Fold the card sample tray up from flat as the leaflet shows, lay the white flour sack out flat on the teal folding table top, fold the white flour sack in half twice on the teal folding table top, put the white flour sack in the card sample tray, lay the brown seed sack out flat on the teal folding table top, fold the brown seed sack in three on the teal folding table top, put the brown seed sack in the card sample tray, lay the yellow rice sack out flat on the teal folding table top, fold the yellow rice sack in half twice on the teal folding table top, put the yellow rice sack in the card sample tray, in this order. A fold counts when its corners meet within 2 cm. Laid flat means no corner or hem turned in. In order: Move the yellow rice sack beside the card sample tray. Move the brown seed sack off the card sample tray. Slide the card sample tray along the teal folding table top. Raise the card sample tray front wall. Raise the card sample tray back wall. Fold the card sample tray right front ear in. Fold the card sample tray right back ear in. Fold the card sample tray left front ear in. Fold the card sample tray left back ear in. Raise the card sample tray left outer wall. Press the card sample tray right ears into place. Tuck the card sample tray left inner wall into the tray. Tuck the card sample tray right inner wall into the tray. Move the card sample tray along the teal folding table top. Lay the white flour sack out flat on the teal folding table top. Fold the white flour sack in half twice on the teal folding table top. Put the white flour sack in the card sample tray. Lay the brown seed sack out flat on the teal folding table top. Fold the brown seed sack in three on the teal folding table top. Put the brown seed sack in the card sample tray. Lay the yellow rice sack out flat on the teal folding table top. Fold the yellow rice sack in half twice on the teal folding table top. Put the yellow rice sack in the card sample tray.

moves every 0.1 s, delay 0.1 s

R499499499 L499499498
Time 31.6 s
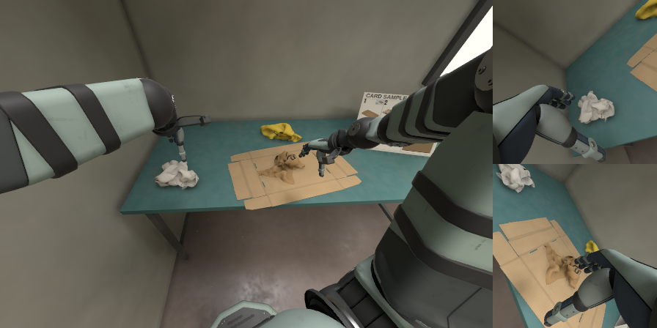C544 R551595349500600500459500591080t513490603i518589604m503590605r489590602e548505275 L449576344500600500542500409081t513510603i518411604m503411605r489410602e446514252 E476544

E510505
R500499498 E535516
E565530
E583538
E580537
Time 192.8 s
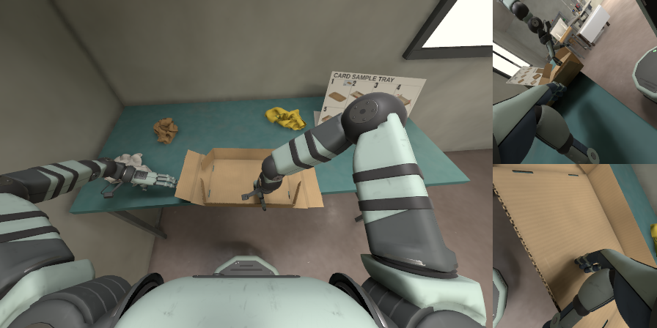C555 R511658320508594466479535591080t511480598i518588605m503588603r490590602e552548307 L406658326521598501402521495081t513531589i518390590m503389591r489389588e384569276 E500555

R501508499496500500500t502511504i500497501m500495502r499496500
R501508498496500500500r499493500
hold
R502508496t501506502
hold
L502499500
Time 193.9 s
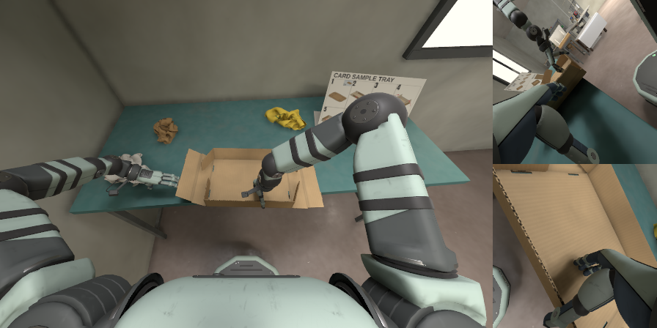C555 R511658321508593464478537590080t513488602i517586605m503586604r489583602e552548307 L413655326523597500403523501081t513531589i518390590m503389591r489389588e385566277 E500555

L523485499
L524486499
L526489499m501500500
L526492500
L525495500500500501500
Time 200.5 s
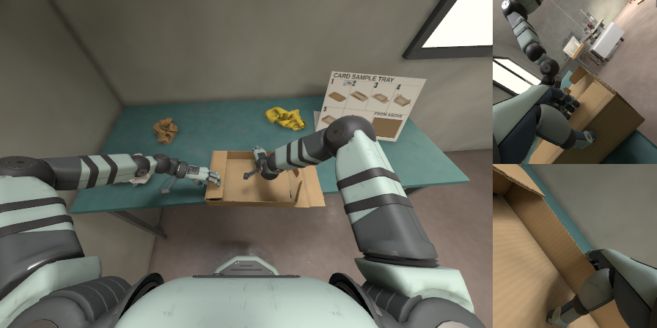C555 R510659367494595532485468593071t512502604i517585604m503585605r489590602e550562310 L461649327538593500407538501046t512489605i518432605m503430605r490437603e392567286 E500555

R502506493505500501500t502532493i500472501m500479498r500497500
R502505490504499501500t499472501i501503501m500501501r500492500
Rt499462503i501511500m500509501r500495500
Rt499464502i501515499 Lt500499500
R500505495499500499500t499480498i501507498
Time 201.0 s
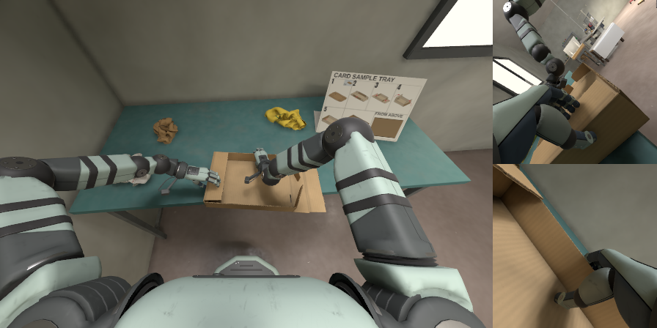C555 R510659366493592539486460590056t513513606i517584605m503580606r489584602e550563310 L461649327538592500408538501046t513490605i518432605m504432605r490437603e391567285 E500555

Rt500477497
Rt500476496i501499500
R501500499500500500500t500475495i501500500 L501499499500500500500
Rt500473494i501500499
Rt500478494i500499499
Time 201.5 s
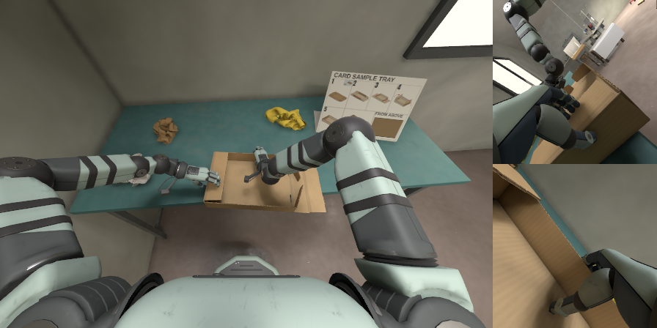C555 R510657367493591540486460590074t513497605i518586605m503584606r489584602e551563309 L461649326538592500408538501046t513491605i518432605m503432605r490437603e391567285 E500555

Rt500484495i500498500
Ri500499499
R502505496t500493497i500501498
R502510493500499499500t500497499
R502514489t500501500 L501501500
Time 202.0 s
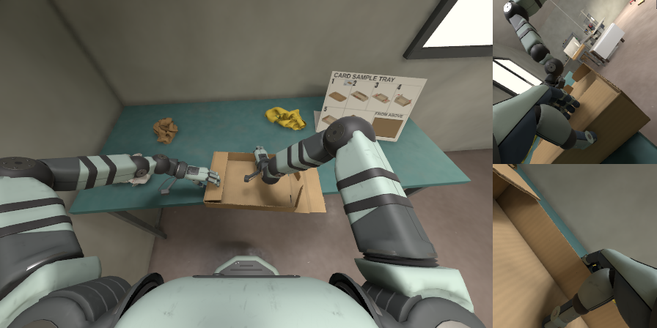C555 R510657367493591540486460590080t513484601i518583606m503584606r489584602e551563309 L461649326539592500408539501047t513491605i518432605m503432605r490437603e391567285 E500555

R503515488501499499500t500502501i500501500
R503515490502499500500t501500500
Rt501499499
Ri499497501
Rt501498498i499496501
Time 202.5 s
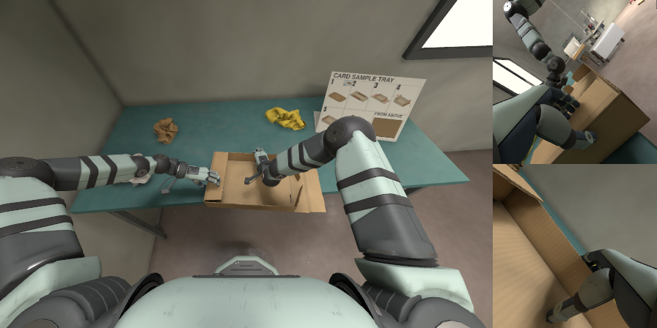C555 R510657365493591540486459590079t512493604i518586605m503584606r489584602e551563310 L461649327539592500408538501046t513490605i518432605m503432605r490437603e392568286 E500555

Rt502498499
Ri500495502
R503514495503500499500t502499501
R503514493504500500500t502500501i500494502
R503514492504500500500i499492502
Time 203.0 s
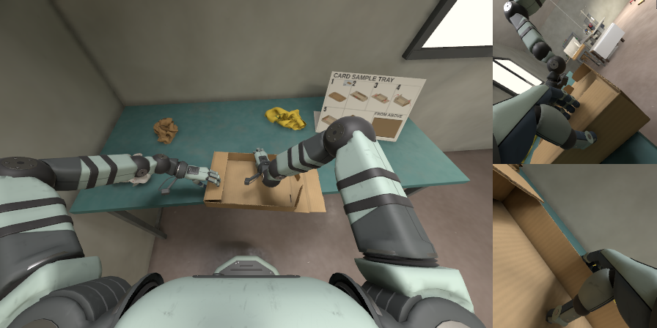C555 R510657365493591541486458590080t512493603i518588604m503584606r489584602e551563310 L461649327539592500408539501046t513490605i518432605m503432605r490437603e392568286 E500555

R503515491504499500500t503500500i499490502
R503515490504499500500t503500500i499489502
R503514490504499500500i499489502
R502514491i500488503
Rt502498500i500486503
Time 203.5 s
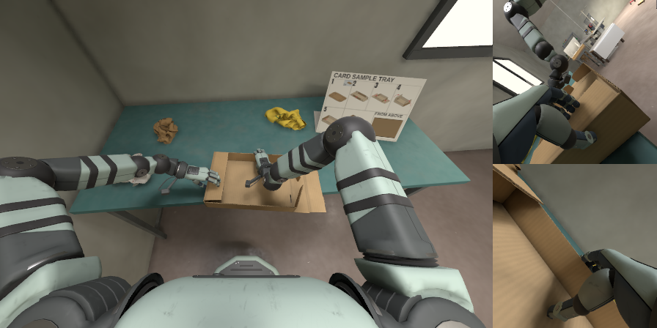C555 R511657363492589544486455588077t513497604i517589603m503584606r489584602e551563310 L461649327539592500408539501046t513490605i518432605m504432605r490437603e392568285 E500555

R502514492502500499500i500485503
Ri500483504
hold
Ri500482504
R502515491502499500500i499481504
R502515489503499500500i499480504
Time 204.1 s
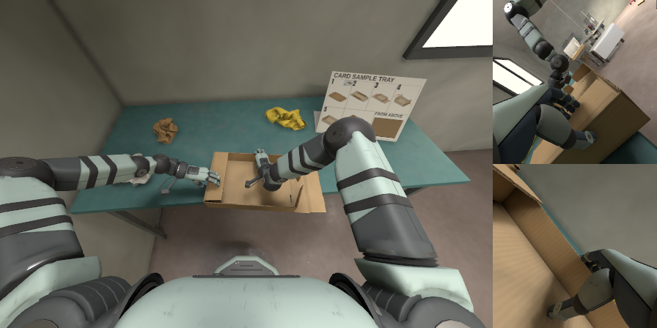C555 R511657363492589545486454588077t513496604i518589604m503584606r489584602e551563310 L461649327539592500408539501046t513490605i518432605m504432605r490437603e392567285 E500555

R502515488i499479504
R502516489503499499500t501498500i500478503
R502517489503499499500
R502517488503499499500i500478503
hold
